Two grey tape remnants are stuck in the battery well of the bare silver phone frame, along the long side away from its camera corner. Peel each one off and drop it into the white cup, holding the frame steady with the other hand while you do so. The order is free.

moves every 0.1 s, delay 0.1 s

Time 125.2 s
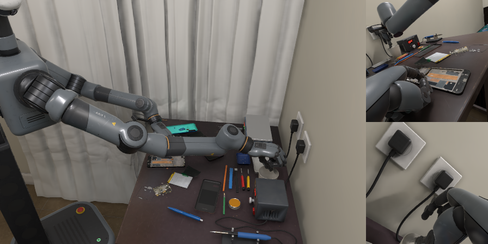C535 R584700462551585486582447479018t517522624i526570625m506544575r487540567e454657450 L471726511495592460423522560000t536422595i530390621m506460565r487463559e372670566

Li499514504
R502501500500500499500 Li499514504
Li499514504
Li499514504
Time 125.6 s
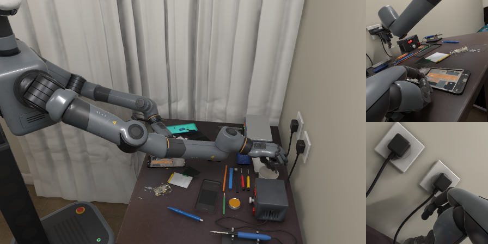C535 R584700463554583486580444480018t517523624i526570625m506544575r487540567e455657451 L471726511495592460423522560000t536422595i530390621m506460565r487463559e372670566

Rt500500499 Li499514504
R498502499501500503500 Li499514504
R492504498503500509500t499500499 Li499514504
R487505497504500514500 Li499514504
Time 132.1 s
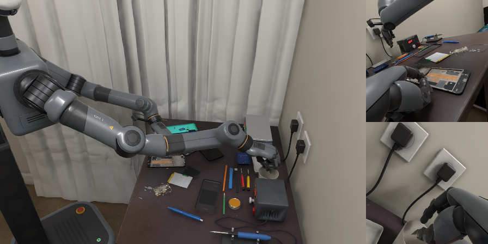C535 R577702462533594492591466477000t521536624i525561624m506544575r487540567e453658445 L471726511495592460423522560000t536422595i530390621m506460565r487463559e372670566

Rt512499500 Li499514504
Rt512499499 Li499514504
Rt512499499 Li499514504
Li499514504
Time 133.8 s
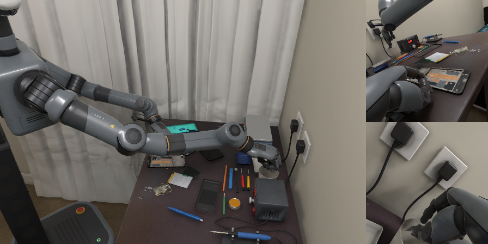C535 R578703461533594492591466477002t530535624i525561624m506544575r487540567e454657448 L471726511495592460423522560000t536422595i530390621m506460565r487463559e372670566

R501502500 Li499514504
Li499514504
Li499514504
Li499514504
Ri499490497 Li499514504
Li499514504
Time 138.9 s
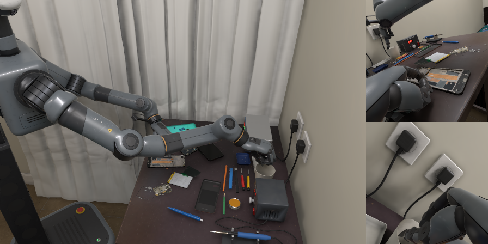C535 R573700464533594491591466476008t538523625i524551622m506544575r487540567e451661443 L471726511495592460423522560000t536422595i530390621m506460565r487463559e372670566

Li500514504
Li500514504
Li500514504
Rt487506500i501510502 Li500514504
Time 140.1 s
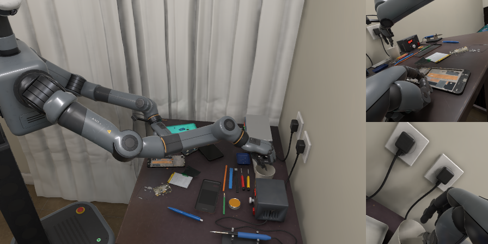C535 R573700465533594491591466476002t509535621i525562625m506544575r487540567e451661443 L471726511495592460423522560000t536422595i530390621m506460565r487463559e372670566

Rt503497501 Li500514504
Rt505497501 Li500514504
Rt503498501 Li500514504
Rt504498501 Li500514504
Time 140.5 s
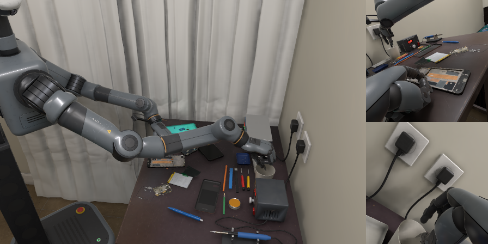C535 R573700465533594491591466476005t513532622i525562625m506544575r487540567e451661443 L471726511495592460423522560000t536422595i530390621m506460565r487463559e372670566

Rt504499501 Li500514504
Rt504499501 Li500514504
Li500514504
Li500514504
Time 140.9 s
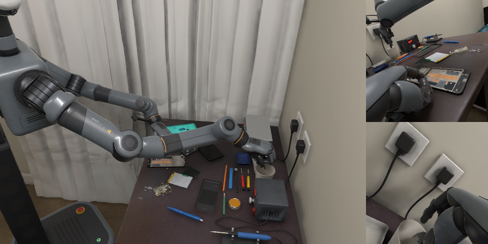C535 R573700465533594491591466476006t517530623i525562625m506544575r487540567e451661443 L471726511495592460423522560000t536422595i530390621m506460565r487463559e372670566

Rt501500501 Li500514504
Li500514504
R500501502t499500500i500495500 Li500514504
R498502505 Li500514504
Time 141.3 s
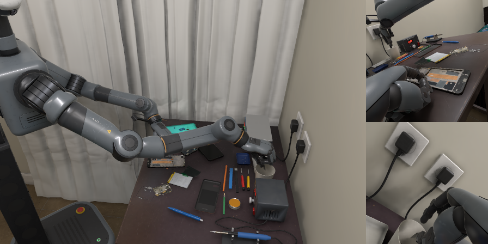C535 R573700465533594491591466476006t518530624i525562625m506544575r487540567e451661443 L471726511495592460423522560000t536422595i530390621m506460565r487463559e372670566

R498503506i499495500 Li500514504
Ri500495500 Li500514504
Ri499495500 Li500514504
R501501500i499494500 Li500514504
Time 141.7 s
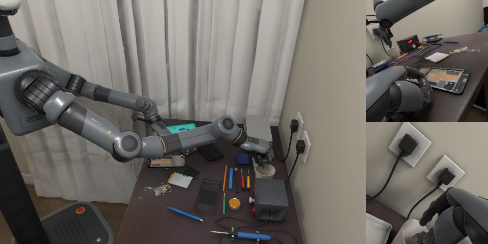C535 R572700466533594491591466476003t517530624i524555625m506544575r487540567e451661443 L471726511495592460423522560000t536422595i530390621m506460565r487463559e372670566

Rt500503499i500498499 Li500514504
Rt501507498i500495497m500500498r500500499 Li500514504
Rt501512497i499491495m500500497r500500497 Li500514504
Rt501512497i499491495 Li500514504
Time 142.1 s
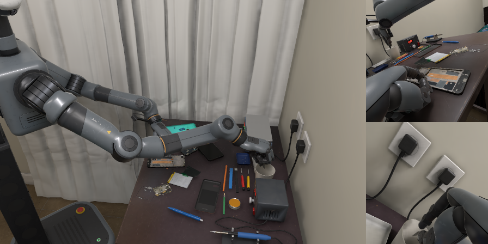C535 R572700466533594491591466476000t517536622i524548623m506544573r487540566e451661443 L471726511495592460423522560000t536422595i530390621m506460565r487463559e372670566

Rt501508498i500494497m500500497r500500497 Li500514504
Rt501501500i500499499m500500497r500500497 Li500514504
Rm500500497r500500497 Li500514504
Ri500498499m500500497r500500497 Li500514504
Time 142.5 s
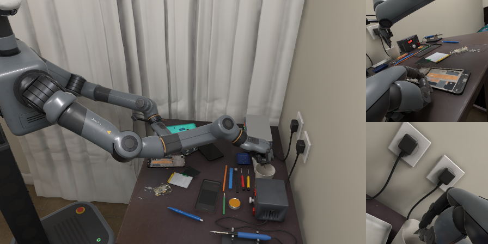C535 R572700466533594491591466476000t517537622i524550623m506544570r487540562e451661443 L471726511495592460423522560000t536422595i530390621m506460565r487463559e372670566

Rt500501500m500500497 Li500514504
Rm500500497r500501498 Li500514504
Li500514504
Rr500501499 Li500514504
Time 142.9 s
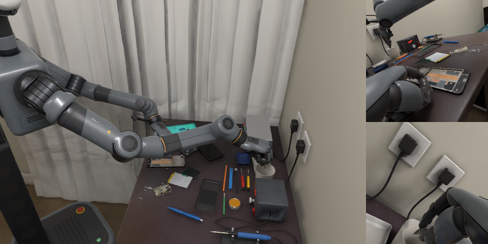C535 R572700466533594491591466476000t517537623i524549623m506544566r487542559e451661443 L471726511495592460423522560000t536422595i530390621m506460565r487463559e372670566

Li500514504
Rr500501500 Li500514504
Li500514504
Rt501503499i500496499m500501500 Li500514504
Rt501504499m500501499r500500499 Li500514504
Rm500501498r500501498 Li500514504
Rt501505499i500495498 Li500514504
Li500514504
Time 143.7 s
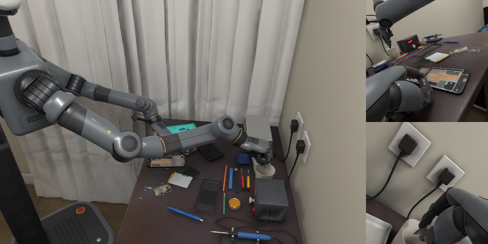C535 R572700466533594491591466476000t517537623i524549623m506545564r486543557e451661443 L471726511495592460423522560000t536422595i530390621m506460565r487463559e372670566

Rt501506498i499494497 Li500514504
Li500514504
Li500514504
Li500514504
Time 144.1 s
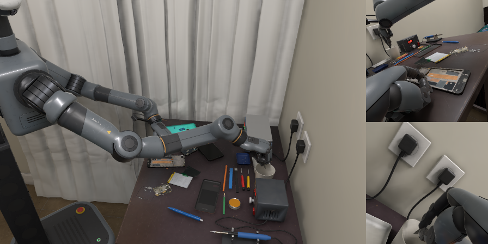C535 R572700466533594491591466476000t517538622i524548623m506545564r486543557e451661443 L471726511495592460423522560000t536422595i530390621m506460565r487463559e372670566

R500503498t502506498 Li500514504
R498507494t502507498i500493497e498501492 Li500514504
R498508493 Li500514504
R499505496 Li500514504
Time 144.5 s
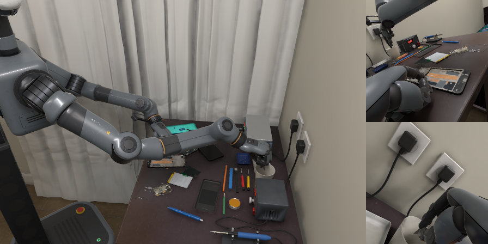C535 R571702464533594491591466476000t517538622i524549623m506545564r486543557e450662441 L471726511495592460423522560000t536422595i530390621m506460565r487463559e372670566

R500503499t502508498i500492497 Li500514504
Li500514504
Ri499491496 Li500514504
Rt508508497 Li500514504
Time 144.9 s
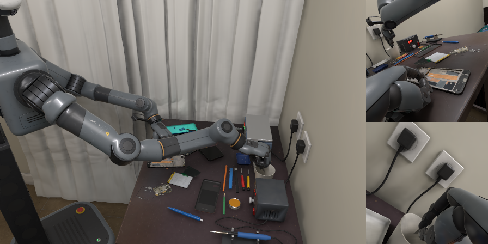C535 R571702464533594491591466476000t517538623i524548623m506545564r486543557e450662440 L471726511495592460423522560000t536422595i530390621m506460565r487463559e372670566

Li500514504
Li500514504
Rt507508497 Li500514504
Li500514504
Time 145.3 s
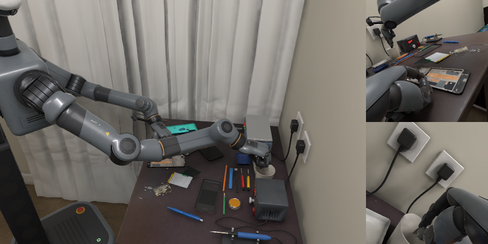C535 R571702464533594491591466476000t520537623i524548623m506545564r486543557e450662440 L471726511495592460423522560000t536422595i530390621m506460565r487463559e372670566

Li500514504
Rt506509497 Li500514504
Li500514504
Li500514504
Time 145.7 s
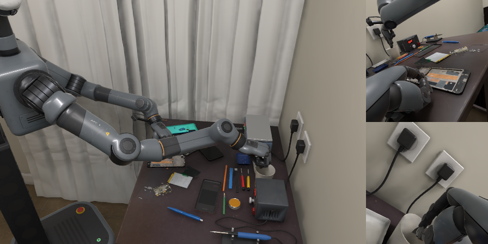C535 R571702464533594491591466476000t522536623i524548623m506545564r486543557e450662440 L471726511495592460423522560000t536422595i530390621m506460565r487463559e372670566

Li500514504
Li500514504
Li500514504
Li500514504
